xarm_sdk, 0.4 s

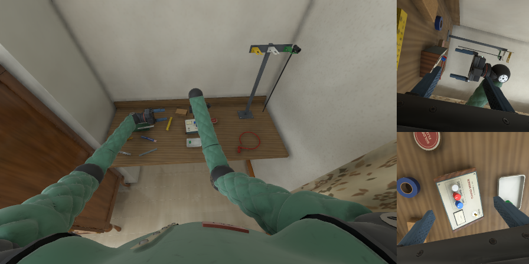R 872 -34 113, 0 -1 -100, -100 -9 0, 110. L 906 191 133, 12 -99 0, 0 0 100, 78. Camera 163 -2 898, 60 -4 -80, -6 -100 0
right.set_servo_cartesian([872.2, -34.0, 112.8, -179.9, -0.3, -85.0])
right.set_gripper_position(850)
left.set_servo_cartesian([905.9, 191.4, 133.5, 90.0, 0.2, 6.7])
left.set_gripper_position(603)

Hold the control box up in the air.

right.set_servo_cartesian([873.4, -31.8, 61.7, -179.9, 0.2, -85.0])
left.set_servo_cartesian([906.6, 191.1, 133.8, 90.0, 0.2, 6.7])
